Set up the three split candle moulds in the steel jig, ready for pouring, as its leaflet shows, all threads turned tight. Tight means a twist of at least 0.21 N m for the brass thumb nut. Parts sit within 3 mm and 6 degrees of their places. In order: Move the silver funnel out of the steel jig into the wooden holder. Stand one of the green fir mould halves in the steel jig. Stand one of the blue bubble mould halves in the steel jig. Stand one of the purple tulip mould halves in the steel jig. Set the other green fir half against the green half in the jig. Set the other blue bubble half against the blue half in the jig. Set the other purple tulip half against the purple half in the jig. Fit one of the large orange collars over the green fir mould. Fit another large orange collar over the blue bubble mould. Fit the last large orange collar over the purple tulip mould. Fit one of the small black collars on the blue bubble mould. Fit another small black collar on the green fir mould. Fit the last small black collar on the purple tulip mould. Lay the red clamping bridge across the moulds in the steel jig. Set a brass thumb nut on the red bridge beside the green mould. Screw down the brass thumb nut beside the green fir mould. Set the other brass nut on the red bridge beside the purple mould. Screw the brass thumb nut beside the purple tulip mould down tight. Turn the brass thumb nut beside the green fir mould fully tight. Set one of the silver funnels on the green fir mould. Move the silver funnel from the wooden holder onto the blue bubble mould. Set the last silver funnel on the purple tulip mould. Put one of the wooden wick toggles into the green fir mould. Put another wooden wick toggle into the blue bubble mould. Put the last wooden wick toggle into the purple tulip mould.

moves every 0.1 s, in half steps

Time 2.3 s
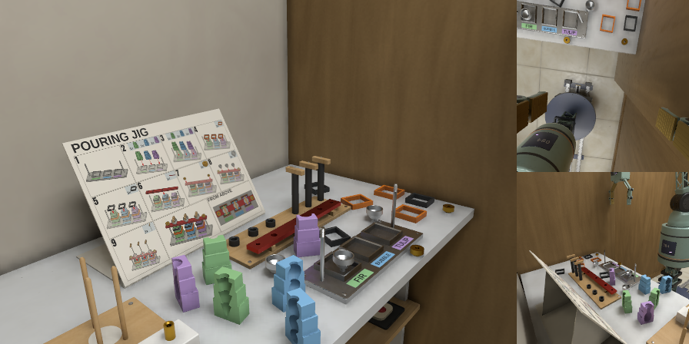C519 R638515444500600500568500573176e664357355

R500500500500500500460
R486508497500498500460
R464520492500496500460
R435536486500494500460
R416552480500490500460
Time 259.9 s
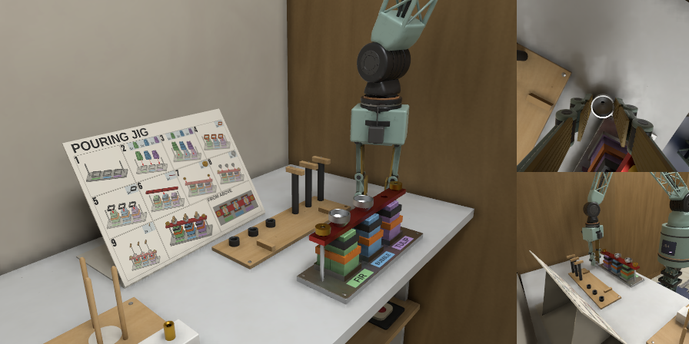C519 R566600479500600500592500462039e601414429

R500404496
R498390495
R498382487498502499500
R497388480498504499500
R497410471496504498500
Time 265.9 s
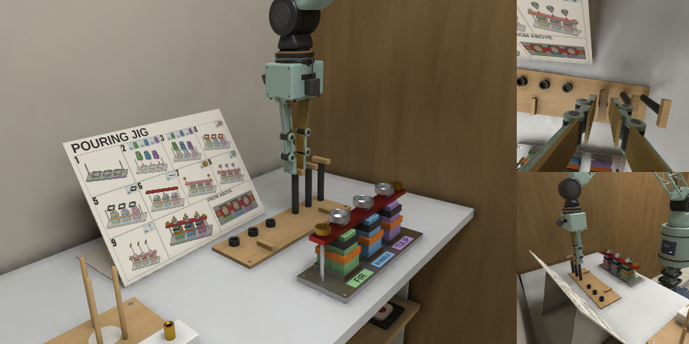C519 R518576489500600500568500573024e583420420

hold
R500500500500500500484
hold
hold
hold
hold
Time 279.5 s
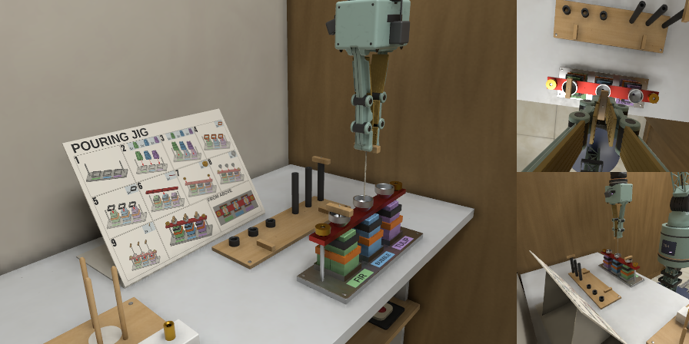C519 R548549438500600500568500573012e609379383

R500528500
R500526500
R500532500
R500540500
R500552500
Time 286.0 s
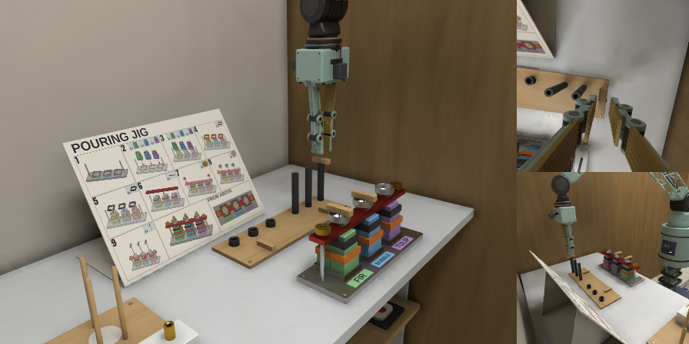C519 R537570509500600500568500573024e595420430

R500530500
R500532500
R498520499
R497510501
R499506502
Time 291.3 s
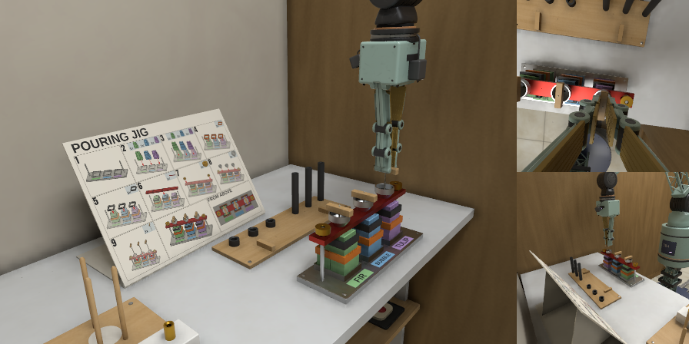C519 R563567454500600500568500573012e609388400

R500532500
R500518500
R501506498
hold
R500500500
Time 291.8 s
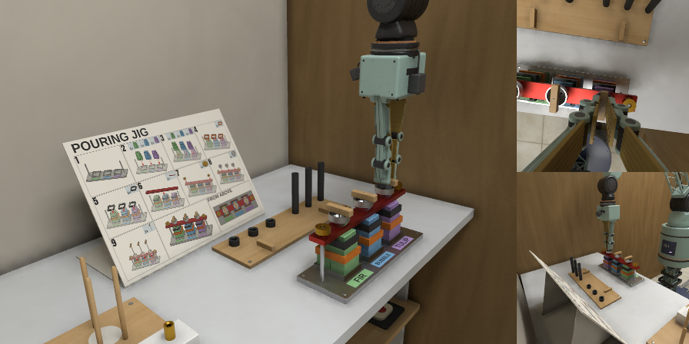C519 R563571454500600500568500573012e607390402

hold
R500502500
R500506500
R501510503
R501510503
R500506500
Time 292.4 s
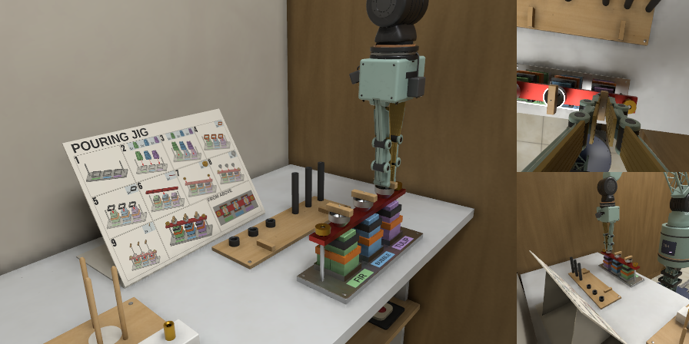C519 R563573454500600500568500573012e606391404

hold
hold
R500500500
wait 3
R500500500500500500510
R500500500500500500509
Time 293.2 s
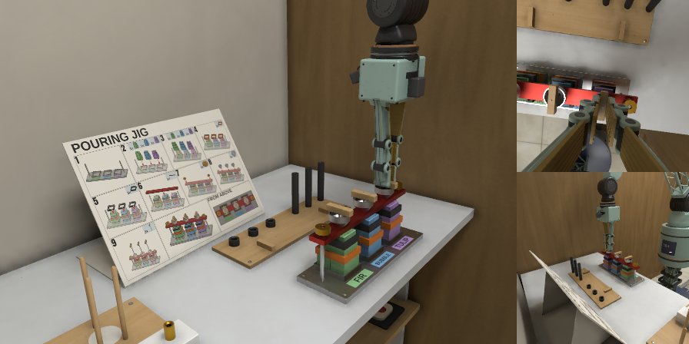C519 R563573454500600500568500573012e606391404

hold
hold
hold
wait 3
R500492500
R500480500
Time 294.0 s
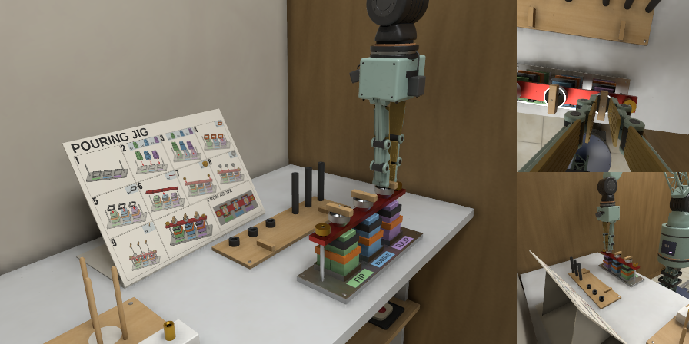C519 R563572454500600500568500573021e606391403

R500460500
R500442500500500500539
R500424500
R500418500
R500424500
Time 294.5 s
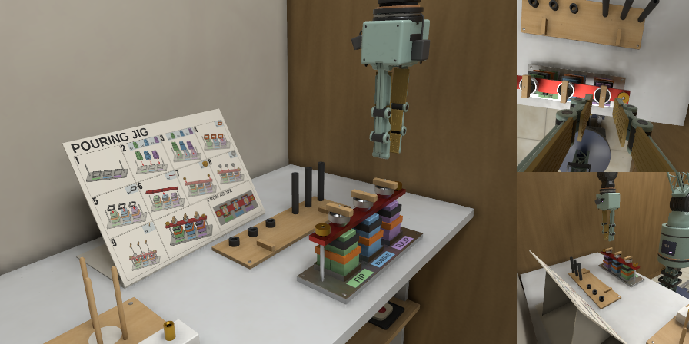C519 R563554454500600501568500573045e614382395

R500438500
R500458500
R500476500
R499492502
hold
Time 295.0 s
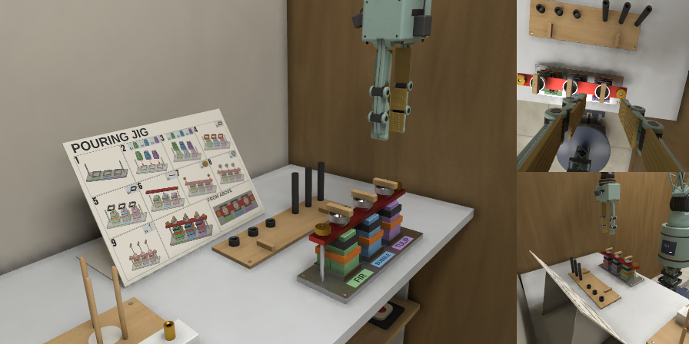C519 R563546454500600500568500573060e618378390

hold
hold
hold
hold
hold
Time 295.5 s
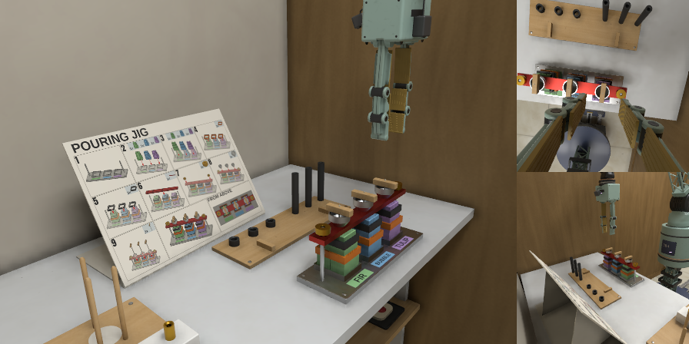C519 R563546454500600500568500573060e618378390

hold
hold
hold
hold
hold
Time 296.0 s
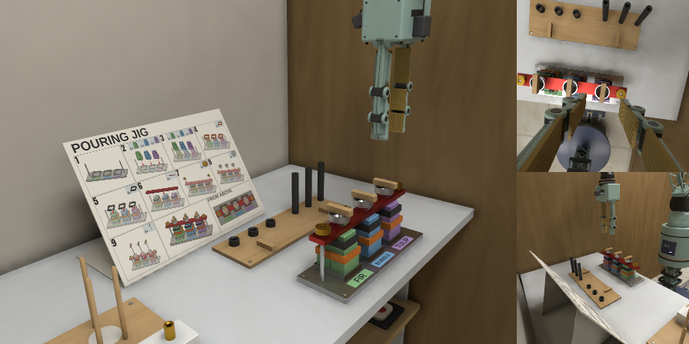C519 R563546454500600500568500573060e618378390

done
